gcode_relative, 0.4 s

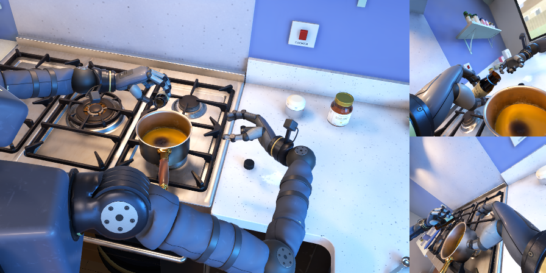R 454 -487 145, 27 95 -17, 96 -27 0, 68, tips 15 5 124, 23 88 125, 7 88 126, -10 40 66, -21 39 60. L 559 -304 172, -7 -71 -70, -22 69 -68, 30, tips 15 -22 125, 24 -66 126, 6 -67 125, -10 -43 56, -22 -42 51. Camera -414 -303 952, 71 -10 -69, -9 -99 4

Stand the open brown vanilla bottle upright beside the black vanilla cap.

T1 G91 G1 X6.6 Y16.0 Z13.1 A-0.2 B-0.4 C-0.5 S68.2
T2 G91 G1 X-0.6 Y8.1 Z8.9 A-0.5 B9.7 C2.8 S14.8
